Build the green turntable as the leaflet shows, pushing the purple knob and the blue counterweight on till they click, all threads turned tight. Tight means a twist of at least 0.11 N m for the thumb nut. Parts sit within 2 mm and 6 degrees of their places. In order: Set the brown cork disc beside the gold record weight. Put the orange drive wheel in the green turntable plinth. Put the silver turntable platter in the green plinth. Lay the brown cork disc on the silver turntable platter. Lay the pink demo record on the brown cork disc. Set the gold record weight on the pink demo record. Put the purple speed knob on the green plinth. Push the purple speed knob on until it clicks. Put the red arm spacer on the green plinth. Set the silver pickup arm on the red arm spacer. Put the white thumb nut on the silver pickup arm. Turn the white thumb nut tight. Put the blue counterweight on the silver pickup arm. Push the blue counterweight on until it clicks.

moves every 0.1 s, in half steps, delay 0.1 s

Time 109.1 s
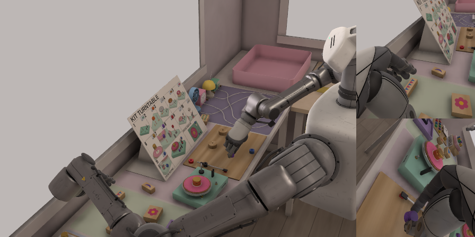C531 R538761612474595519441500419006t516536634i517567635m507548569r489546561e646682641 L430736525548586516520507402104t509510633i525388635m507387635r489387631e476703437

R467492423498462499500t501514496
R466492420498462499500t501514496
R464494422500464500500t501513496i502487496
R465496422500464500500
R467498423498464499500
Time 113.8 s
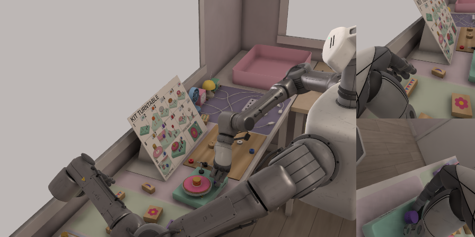C531 R521765575466594504496503400013t515530634i517572636m507547575r489544567e609691638 L430736525548586516520508402104t509510633i525388635m507387635r489387631e476703437

R503464499m500500502r500500502e496474507
R503466499m500500502
R503480499m500500502
R502492501m500500502
Rm500500502
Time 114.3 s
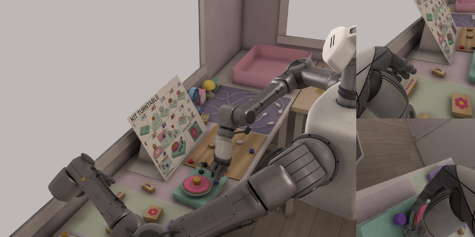C531 R521757575466594504496503400013t515530634i517572636m507547578r489543571e609686639 L430736525548586516520508402104t509510633i525388635m507387635r489387631e476703437

hold
hold
Rt501507500i499508501m500500503r500500501
Rt505528496i500537498m498509531r500497514
Rt510554484i505560486m496553555r497522549
Rt512559473i509563475m494599537r493577553
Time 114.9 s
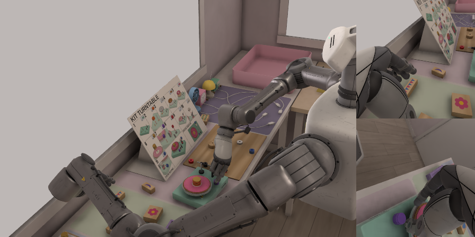C531 R521757575466594504496503400010t518547633i516597636m506550602r489541581e609685639 L430736525548586516520508402104t509510633i525388635m507387635r489387631e476703437

Rt510546472i509544474m500600500r492609517
Rt505523482i508520484m503560479r495584487
Rt502508493i505507493r499530487
Rt500498501i499494506m501498501r500507495
Rt498489501i491463525m499459519r501481511
